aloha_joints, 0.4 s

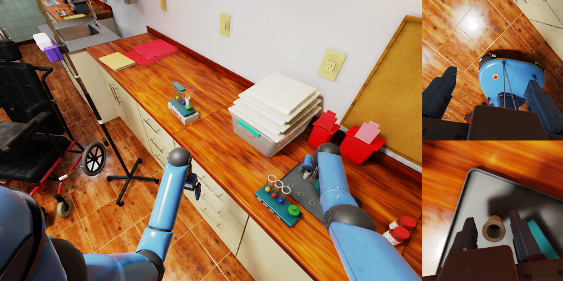R joints 4 48 34 0 -62 0, 755 -257 53, 33 -2 -94, -6 -100 0, 46. L joints 3 9 104 0 -113 -3, 479 237 81, 0 0 -100, 0 -100 0, 94. Torso joints 802. Base. Camera 108 22 829, 66 19 -73, 28 -96 0
[0.053, 0.154, 1.823, 0.000, -1.977, -0.053, 1.00, 0.061, 0.831, 0.588, 0.001, -1.077, -0.002, 0.49, 0.802, 0.000, 0.000, 0.000]

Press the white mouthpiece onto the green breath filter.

[0.053, 0.155, 1.820, 0.000, -1.976, -0.053, 1.00, 0.062, 0.842, 0.545, 0.002, -1.044, -0.003, 0.49, 0.802, 0.000, 0.000, 0.000]
